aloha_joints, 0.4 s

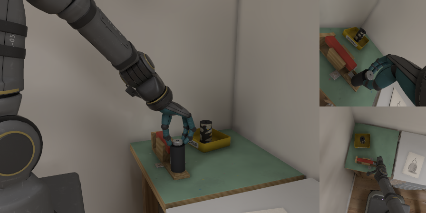R joints -30 3 0 129 -47 20 65, 420 177 96, -1 -1 -100, 99 10 -1, 29, tips 13 19 104, 20 60 105, 6 61 106. Torso joints 571. Base. Camera 166 -474 388, 30 91 -28, 95 -31 -2
[-0.531, 0.057, 0.002, 2.257, -0.821, 0.345, 1.142, 0.36, 0.013, 0.019, 0.104, 0.020, 0.060, 0.105, 0.006, 0.061, 0.106, 0.571, 0.000, 0.000, 0.000]

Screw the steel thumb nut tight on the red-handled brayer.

[-0.209, 0.052, 0.184, 2.263, 0.298, 0.198, -0.382, 0.36, 0.013, 0.018, 0.104, 0.020, 0.060, 0.105, 0.006, 0.060, 0.106, 0.571, 0.000, 0.000, 0.000]
